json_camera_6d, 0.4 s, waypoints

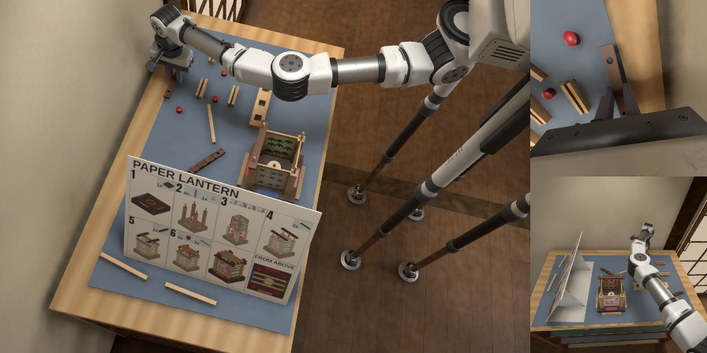R -271 -297 1244, -10 43 90, -95 -30 4, 17. Base. Camera 1852, 10 -43 -90
{"arm": {"position": [-0.271, -0.297, 1.244], "rotation": [-0.291, 0.849, -0.440, -0.952, -0.305, 0.041], "gripper": 0.017}, "base": [0.000, 0.000, 0.000]}

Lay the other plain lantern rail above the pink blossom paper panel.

{"arm": {"position": [-0.176, -0.258, 1.141], "rotation": [-0.270, 0.859, -0.436, -0.958, -0.284, 0.034], "gripper": 0.000}, "base": [0.000, 0.000, 0.000]}
